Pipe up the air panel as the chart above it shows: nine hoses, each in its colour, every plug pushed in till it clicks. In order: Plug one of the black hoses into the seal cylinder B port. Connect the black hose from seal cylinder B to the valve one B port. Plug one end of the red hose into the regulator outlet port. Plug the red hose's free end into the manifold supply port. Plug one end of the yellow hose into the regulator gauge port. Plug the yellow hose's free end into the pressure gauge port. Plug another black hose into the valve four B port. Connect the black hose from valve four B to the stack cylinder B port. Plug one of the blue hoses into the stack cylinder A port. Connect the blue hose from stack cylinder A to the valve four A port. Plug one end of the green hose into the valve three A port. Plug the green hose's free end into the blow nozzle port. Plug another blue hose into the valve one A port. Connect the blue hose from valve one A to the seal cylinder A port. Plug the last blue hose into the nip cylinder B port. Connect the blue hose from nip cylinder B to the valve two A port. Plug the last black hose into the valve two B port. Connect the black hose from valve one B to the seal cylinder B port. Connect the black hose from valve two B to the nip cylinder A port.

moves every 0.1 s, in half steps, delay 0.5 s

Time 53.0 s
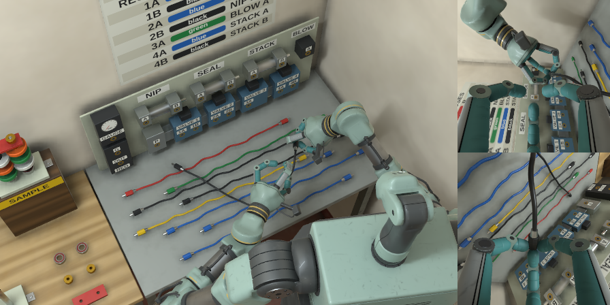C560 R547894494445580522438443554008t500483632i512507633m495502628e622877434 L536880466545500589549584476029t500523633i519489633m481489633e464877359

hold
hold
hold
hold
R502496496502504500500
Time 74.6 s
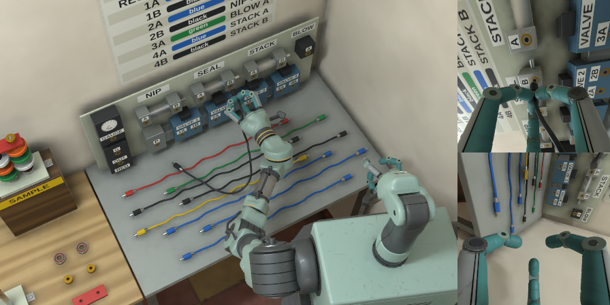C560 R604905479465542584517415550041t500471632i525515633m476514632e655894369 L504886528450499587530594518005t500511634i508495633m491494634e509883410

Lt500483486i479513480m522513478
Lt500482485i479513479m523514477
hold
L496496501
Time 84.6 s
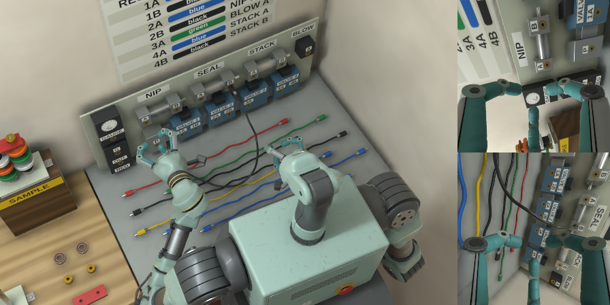C560 R528905493443543570501415553041t500471632i525515633m476514632e611894402 L443871478453516587538593503042t500529633i525485633m475485633e451891367

hold
hold
hold
hold
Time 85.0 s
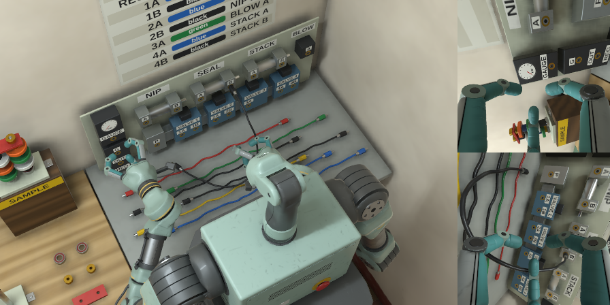C560 R509905493438542566498415552041t500471632i525515633m476514632e599894408 L426871472446516583537593506042t500529633i525485633m475485633e442891362

hold
hold
L504496497
hold
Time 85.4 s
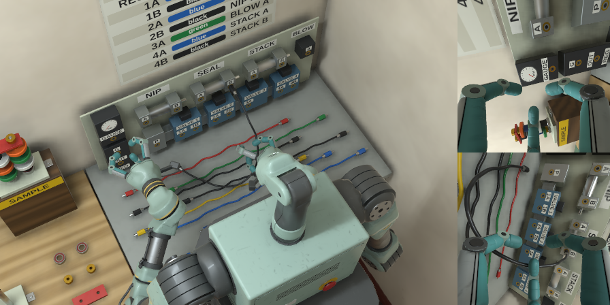C560 R512905493438542566498415552041t500471632i525515633m476514632e599894408 L428870472447516583536593505042t500529633i525485633m475485633e442891362

hold
hold
L501500498
L504506505496500498500
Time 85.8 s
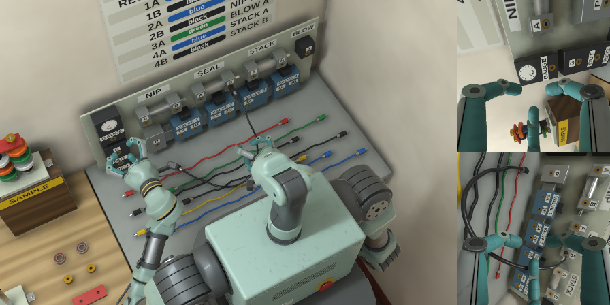C560 R511905493438542566498415552041t500471632i525515633m476514632e599894408 L427871472447516583537593505042t500529633i525485633m475485633e442891362

L508520515493502496500
L512538529485504494500e498496529
L518560543478508490500e495494538
L523578555470510488500e494490554
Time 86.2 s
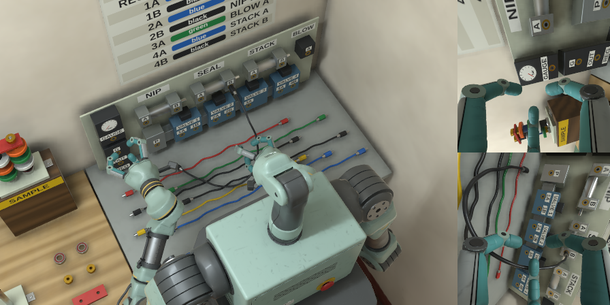C560 R511905493438542566498415552041t500471632i525515633m476514632e599894408 L427871472447516583537593505042t500529633i525485633m475485633e442891362

L530594566463512485500e497488564
L538606570457514484500e498484576
L544614571451516481500e500478584
L548618567447518481500e499472590
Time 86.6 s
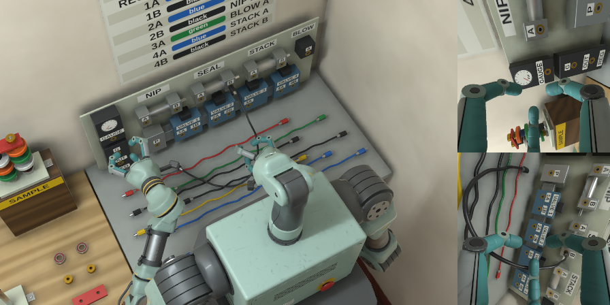C560 R511905493438542566498415552041t500471632i525515633m476514632e599894408 L428875475448521583538592500042t500529633i525485633m475485633e443891364

L553618562443520479500e500466598
L556614552441520480500e500460602
L554606543440520481500e502454603
L551594532440518481500e504448604
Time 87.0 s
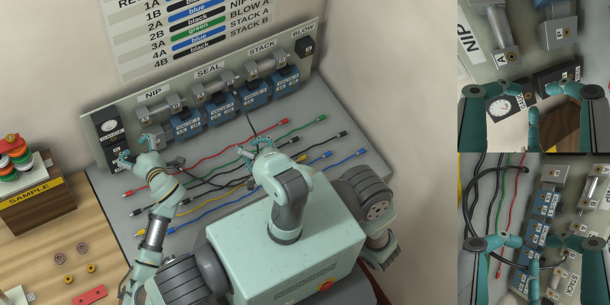C560 R511905493438542566498415552041t500471632i525515633m476514632e599894408 L433891486456542579545587480042t500529633i525485633m475485633e442889373

L545578522441518482500e505442600
L539562512443516483500e506438596
L532546504446514482500e508438591
L524532497449512484500e509436584
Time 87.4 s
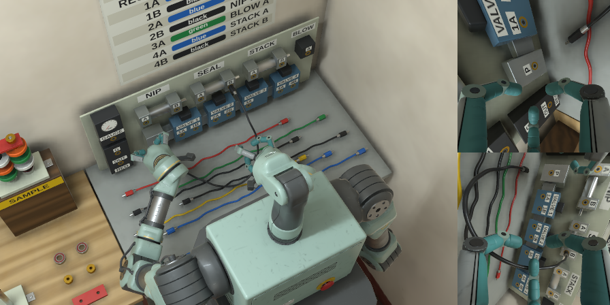C560 R511905493438542566498415552041t500471632i525515633m476514632e599894408 L442911495469569566550571450042t500529633i525485633m475485633e443885388

L519520494456510485500e510438575
L515508492462508486500e510442566
L509500491468504488500e511446556
L507494490473502490500e511454547
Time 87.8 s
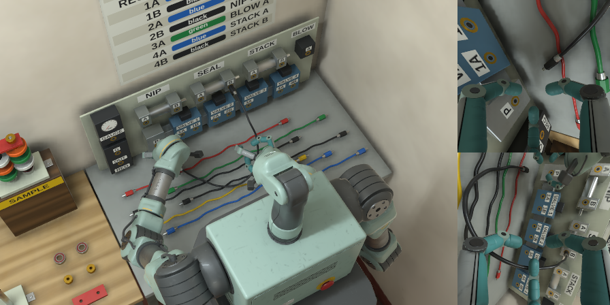C560 R511905493438542566498415552041t500471632i525515633m476514632e599894408 L449925499482589543549546426042t500529633i525485633m475485633e443876403

L505490491480502491500e511462540
L503490495485502494500e509470530
L500492496e508480520
L500494496e505490512
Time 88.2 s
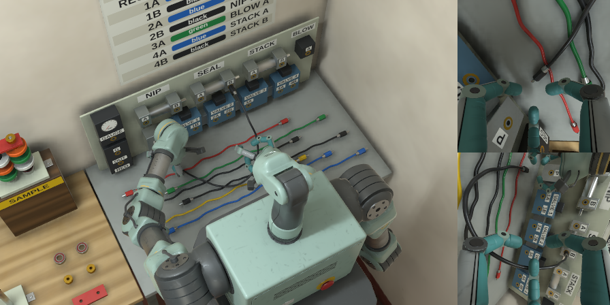C560 R511905493438542566498415552041t500471632i525515633m476514632e599894408 L453929498491597520548522415042t500529633i525485633m475485633e445867415

L500496496498500499500e503494506
L500496496
hold
hold
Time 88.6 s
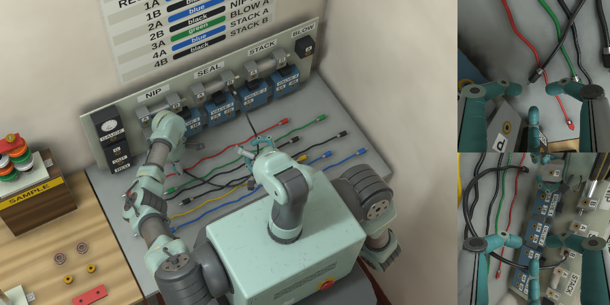C560 R511905493438542566498415552041t500471632i525515633m476514632e599894408 L454928497495599509547510412042t500529633i525485633m475485633e446861422

hold
hold
hold
L497496496
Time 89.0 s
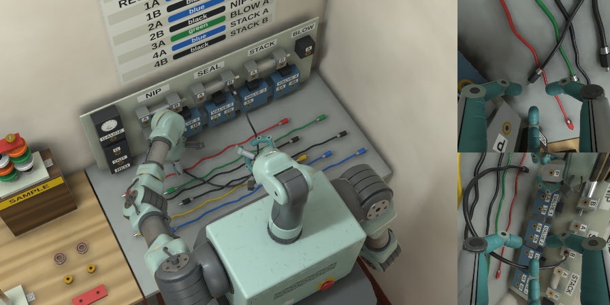C560 R511905493438542566498415552041t500471632i525515633m476514632e599894408 L454928496496600508547509412042t500529633i525485633m475485633e446860423

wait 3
R500496496t500502500i499499500 L500498496t500499500i499501500m501501500
R498488490504496502500t500506500i496497500m504497500 L502500496500502500500t500490500i492505500m508505500
R497478480509492505500 L505506496500506500500t500487500i489506500m511506500
R494458465517484511500i496498500 L508512498499512502500i489506500m511506500
R492442451524478515500t500501499i497499498m502499499 L513518498499516502500t500492499i495503499m505503499
R489428440529472518500t500501500i498499500m501500500 L514522499501518503500t500499499i496503499m505503499
